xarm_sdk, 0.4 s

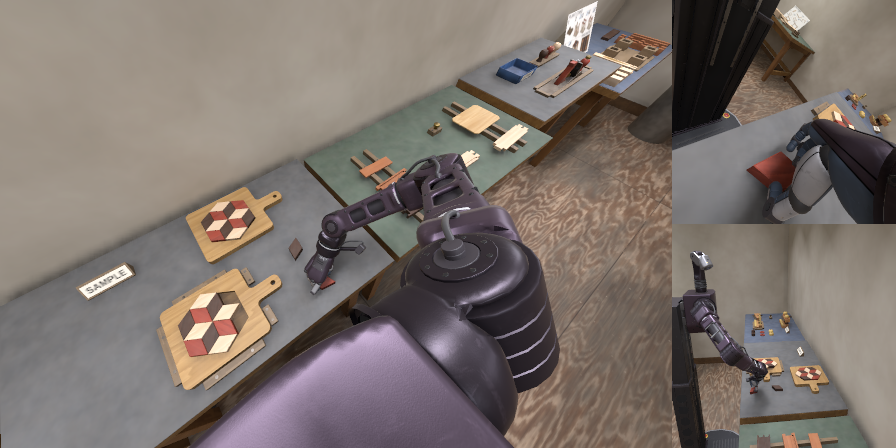R 310 -170 18, 0 0 -100, -30 95 1, 27, tips 13 12 91, 13 67 92, 5 37 62, -8 34 55, -18 33 50. Base. Head -40 57. Camera 104 -48 704, 41 -34 -84, -64 -77 0
arm.set_servo_cartesian([309.9, -169.6, 18.4, 179.7, 0.0, -162.3])
arm.set_gripper_position(289)
arm.move_thumb(13.3, 11.9, 91.2)
arm.move_index(13.5, 67.0, 91.7)
arm.move_middle(5.4, 36.6, 62.1)
arm.move_ring(-8.0, 33.9, 55.0)
arm.move_little(-17.6, 32.8, 50.3)
base.move(0.0, 0.0, 0.0)
head.move(-40.0, 57.4)

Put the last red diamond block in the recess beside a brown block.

arm.set_servo_cartesian([310.4, -169.9, 13.6, 180.1, 0.2, -162.8])
arm.set_gripper_position(206)
arm.move_thumb(13.4, 15.2, 90.5)
arm.move_index(13.2, 61.1, 91.4)
arm.move_middle(5.4, 36.7, 62.2)
arm.move_little(-17.4, 32.8, 50.4)
head.move(-39.9, 57.4)
